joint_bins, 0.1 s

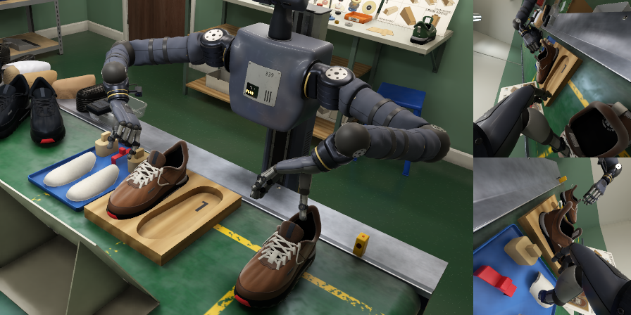R joints 66 61 -63 112 91 -55 -56, 534 -187 886, 49 1 -87, -2 100 0, 43, tips 15 7 125, 16 86 125, 6 43 75, -10 40 66, -21 39 60. L joints 72 76 -58 100 115 -71 -76, 519 343 960, 42 1 -91, -1 100 0, 96, tips 15 12 123, 21 -106 124, 4 -106 125, -13 -107 122, -28 -104 102. Torso joints 580. Base. Camera 1322 759 1608, -71 -49 -51, -61 79 9

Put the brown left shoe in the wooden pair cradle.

128 128 128 128 128 128 128 114 128 128 128 128 128 128 128 128 128 128 128 128 128 128 128 126 130 129 122 131 125 121 255 128 128 128 128 128 128 128 128 128 128 128 128 128 128 128 128 128 128 128
